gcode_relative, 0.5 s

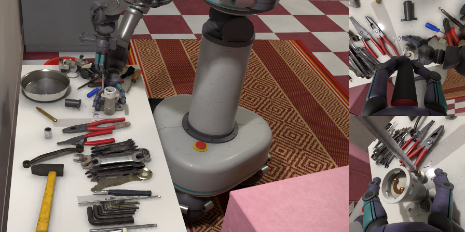R 334 7 46, 18 85 -50, 79 -42 -44, 83, tips 0 -49 96, 8 48 97, -8 48 97. L 357 -12 158, 2 -1 -100, -40 -92 0, 7, tips 0 10 95, 8 -5 94, -8 -12 96. Camera 475 1153 838, -24 -78 -58, -97 21 11

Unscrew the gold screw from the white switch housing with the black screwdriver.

T2 G91 G1 X0.1 Y1.5 Z4.7 A0.2 B0.0 C24.7 S0.0
